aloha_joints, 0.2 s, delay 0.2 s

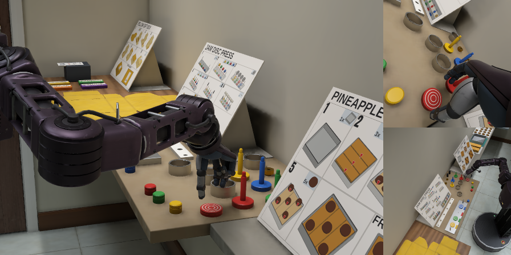R joints 115 114 -116 119 82 -55 -4, 336 -427 56, 0 0 -100, 99 16 0, 60, tips 13 3 105, 20 76 105, 6 76 105, -9 34 56, -18 33 50. Torso joints 574. Base. Camera -443 -1050 463, 73 63 -27, 66 -75 1
[1.999, 1.994, -2.019, 2.071, 1.433, -0.962, -0.065, 0.75, 0.013, 0.003, 0.105, 0.020, 0.076, 0.105, 0.006, 0.076, 0.105, -0.009, 0.034, 0.056, -0.018, 0.033, 0.050, 0.574, 0.000, 0.000, 0.000]

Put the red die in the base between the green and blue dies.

[2.002, 1.998, -2.035, 2.059, 1.435, -0.944, -0.091, 0.75, 0.012, 0.002, 0.105, 0.020, 0.076, 0.105, 0.006, 0.075, 0.105, -0.009, 0.034, 0.055, -0.017, 0.033, 0.049, 0.574, 0.000, 0.000, 0.000]
